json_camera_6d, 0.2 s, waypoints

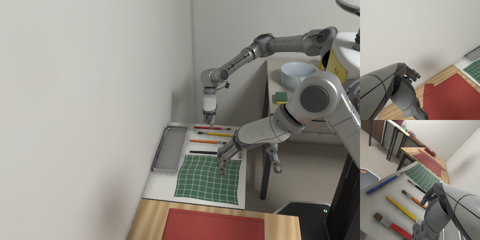R 160 18 1635, 6 81 59, -14 59 -79, 33, tips 14 16 126, 17 84 126, 6 47 80, -11 43 72. L 164 104 762, 5 81 59, 99 4 -14, 104, tips 9 10 133, 25 -112 135, 7 -113 135, -11 -113 131. Base. Camera 1828, -5 -81 -59
{"right": {"position": [0.160, 0.018, 1.635], "rotation": [0.988, 0.040, -0.149, -0.143, 0.591, -0.794], "gripper": 0.033, "thumb": [0.014, 0.016, 0.126], "index": [0.017, 0.084, 0.126], "middle": [0.006, 0.047, 0.080], "ring": [-0.011, 0.043, 0.072]}, "left": {"position": [0.164, 0.104, 0.762], "rotation": [0.134, -0.591, 0.796, 0.990, 0.037, -0.139], "gripper": 0.104, "thumb": [0.009, 0.010, 0.133], "index": [0.025, -0.112, 0.135], "middle": [0.007, -0.113, 0.135], "ring": [-0.011, -0.113, 0.131]}, "base": [0.000, 0.000, 0.000]}

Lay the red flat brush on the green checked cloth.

{"right": {"position": [0.160, 0.018, 1.635], "rotation": [0.988, 0.045, -0.147, -0.144, 0.592, -0.793], "gripper": 0.021, "thumb": [0.016, 0.025, 0.122], "index": [0.018, 0.075, 0.123], "middle": [0.006, 0.047, 0.080], "ring": [-0.011, 0.043, 0.071]}, "left": {"position": [0.164, 0.104, 0.762], "rotation": [0.134, -0.590, 0.796, 0.990, 0.038, -0.139], "gripper": 0.104, "thumb": [0.009, 0.010, 0.133], "index": [0.025, -0.112, 0.135], "middle": [0.007, -0.113, 0.135], "ring": [-0.011, -0.113, 0.131]}, "base": [0.000, 0.000, 0.000]}
